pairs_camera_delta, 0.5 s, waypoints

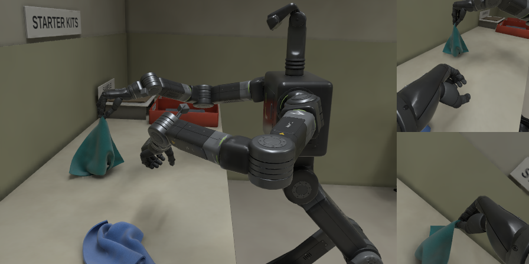R -368 -64 1380, -51 84 17, -84 -45 -31, 0, tips 15 38 125, 17 51 126, 3 47 125, -12 47 122, -28 49 109. L -102 90 1134, 31 66 68, 81 20 -56, 26, tips 15 -27 125, 21 -67 125, 4 -67 125, -12 -68 121, -27 -70 109. Base. Camera 602, 4 -96 -29

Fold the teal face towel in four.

R: position x=+53 y=-70 z=-28 rotation rx=+1.7 ry=+3.0 rz=-9.7 thumb thumb_x=+2 thumb_y=+23 thumb_z=-9 index index_x=+3 index_y=-15 index_z=-6 middle middle_x=+1 middle_y=-5 middle_z=-3 ring ring_x=+0 ring_y=+1 ring_z=+0 little little_x=+0 little_y=+1 little_z=+0 | L: position x=+0 y=+0 z=+0 rotation rx=-0.1 ry=+0.4 rz=+0.6 thumb thumb_x=+0 thumb_y=+0 thumb_z=+0 index index_x=+0 index_y=+0 index_z=+0 middle middle_x=+0 middle_y=+0 middle_z=+0 ring ring_x=+0 ring_y=+0 ring_z=+0 little little_x=+0 little_y=+0 little_z=+0 | base forward=+0 left=+0 turn_left=+0.0
